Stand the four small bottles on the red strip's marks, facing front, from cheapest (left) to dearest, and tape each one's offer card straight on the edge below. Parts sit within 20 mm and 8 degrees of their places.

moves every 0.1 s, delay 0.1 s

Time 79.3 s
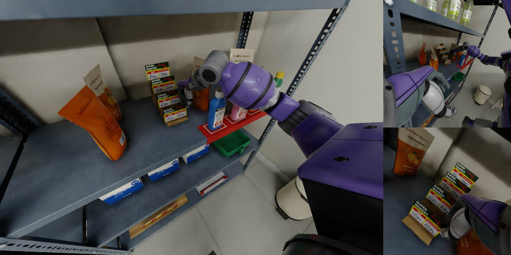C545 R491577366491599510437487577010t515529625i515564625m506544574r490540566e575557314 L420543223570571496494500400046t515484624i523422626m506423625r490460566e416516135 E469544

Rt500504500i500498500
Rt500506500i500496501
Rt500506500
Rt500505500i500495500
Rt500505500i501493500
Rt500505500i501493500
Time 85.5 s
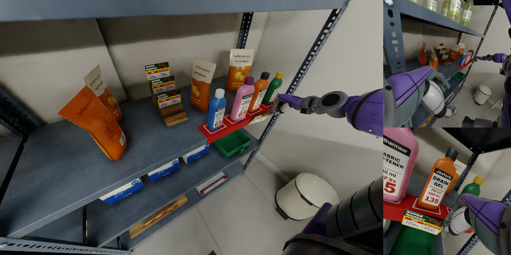C545 R594593373479593530482466592000t515540625i517551626m506544567r490542560e619529269 L420543223570571496494500400046t515484624i523422626m506423625r490460566e416516135 E469544

R496500509
R495500508501499500500
R496500507
R497500507
R497500506
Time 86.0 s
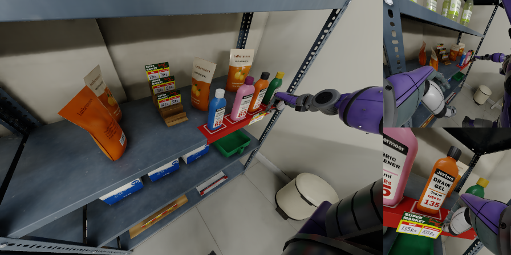C545 R592593377478593531481465592000t515540625i517551626m506544567r490542560e618531273 L420543223570571496494500400046t515484624i523422626m506423625r490460566e416516135 E469544

R497500505501499499500
R498500503
R499500502500500500500
R499501501
Rt503508498i501495498
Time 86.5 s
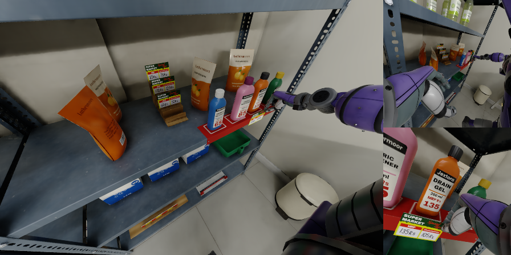C545 R591593379479593531481465592000t515539625i517551625m506544567r490542560e617531274 L420543223570571496494500400046t515484624i523422626m506423625r490460566e416516135 E469544

Rt503509497i501494498m500500499r500500499
Rt503510497i501493498m500500498r500501498
Rt503510497i501492497
Rm500501498r500501498
Rm500501498r500501498
R500501499i500494498
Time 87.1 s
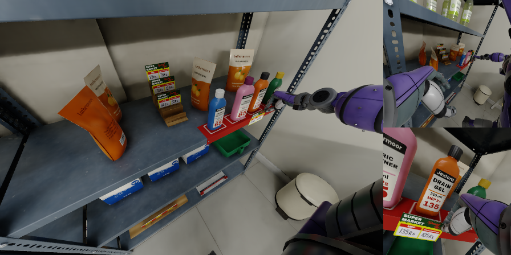C545 R591593379479593531481465592000t515538625i518549625m506545564r490543557e617531274 L420543223570571496494500400046t515484624i523422626m506423625r490460566e416516135 E469544

R501501497t503509498i500496499
Rt501503499i500499500r500500501
Rt500499500i501500500m500500501
Rt500498500i500501500
Rt500497500i500501500
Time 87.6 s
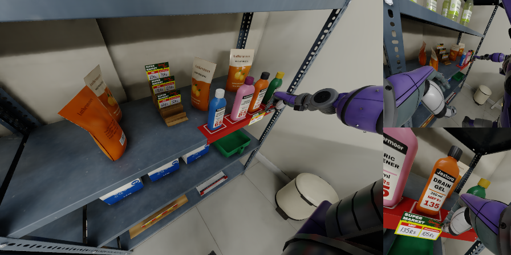C545 R591593378479593531481465592000t515538625i518551625m506545564r490543557e618531273 L420543223570571496494500400046t515484624i523422626m506423625r490460566e416516135 E469544

Rt500497500i500502501
Rt500494500i499507501m500499502r500499501
Rt500492500i498513500m500499505r500498504
Rt500496499i497513499m500499507r500499505
Rt500500499i497512499m500500506r500499505
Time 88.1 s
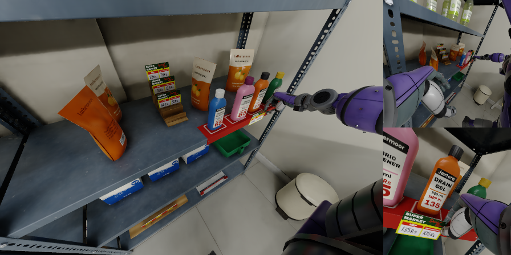C545 R591594377479593530480465592005t515530625i516557624m506544569r490542561e618531273 L420543223570571496494500400046t515484624i523422626m506423625r490460566e416516135 E469544

Rt500502500i497511500m500499504r500499505
Ri499504501m500500502
Ri500497501m500500502
Ri500495501
hold
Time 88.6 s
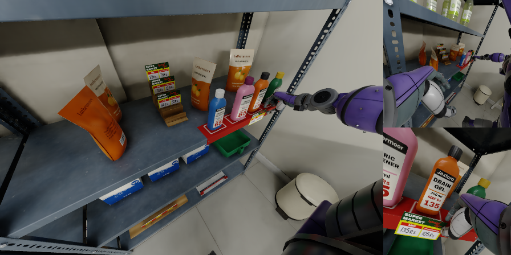C545 R591593378479593531481465592007t515532625i515564626m506544574r490541566e618531273 L420543223570571496494500400046t515484624i523422626m506423625r490460566e416516135 E469544

R500498499t500497500i500501500
R501490498
R501480495500499500500
R496471485499496501500i500501500
R490465476498493503500
